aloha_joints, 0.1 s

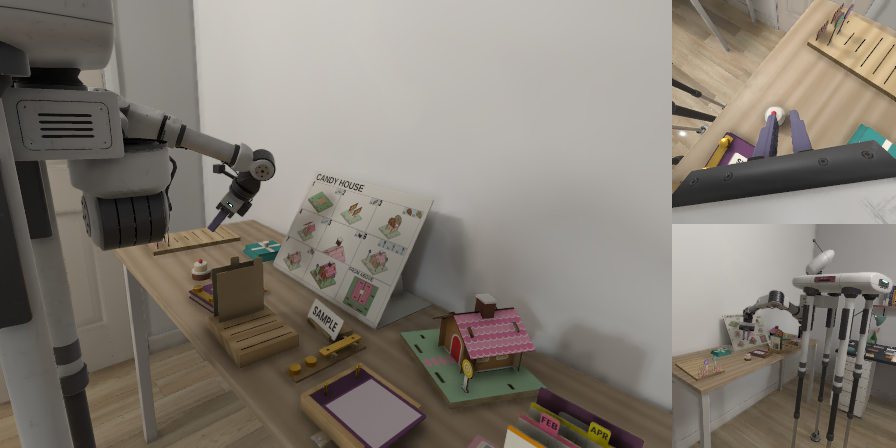R joints -97 113 103 115 93 103 19, 470 394 970, -46 42 -78, 56 82 11, 17. Torso joints 650. Base. Camera 206 -673 1301, 50 82 -29, 86 -51 4
[-1.694, 1.970, 1.803, 2.000, 1.618, 1.803, 0.336, 0.16, 0.650, 0.000, 0.000, 0.000]

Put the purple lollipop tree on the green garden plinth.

[-1.780, 1.952, 1.806, 1.974, 1.762, 1.743, 0.554, 0.16, 0.650, 0.000, 0.000, 0.000]
